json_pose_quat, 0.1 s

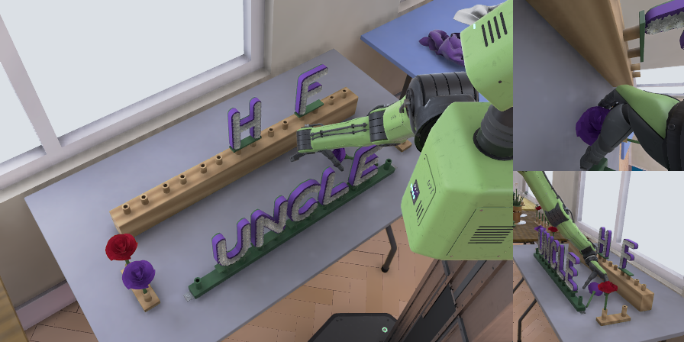R 122 -569 795, -66 12 -74, -9 -99 -9, 96, tips 15 -9 124, 21 102 126, 4 103 125, -12 104 122. Base. Camera 414 485 2055, -1 -62 -79, -100 1 1
{"arm": {"position": [0.122, -0.569, 0.795], "rotation": [0.056, -0.933, 0.026, 0.354], "gripper": 0.096, "thumb": [0.015, -0.009, 0.124], "index": [0.021, 0.102, 0.126], "middle": [0.004, 0.103, 0.125], "ring": [-0.012, 0.104, 0.122]}, "base": [0.000, 0.000, 0.000]}

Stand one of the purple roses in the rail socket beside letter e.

{"arm": {"position": [0.126, -0.569, 0.792], "rotation": [0.068, -0.931, 0.022, 0.358], "index": [0.021, 0.104, 0.125], "middle": [0.004, 0.103, 0.126], "ring": [-0.013, 0.104, 0.121]}}
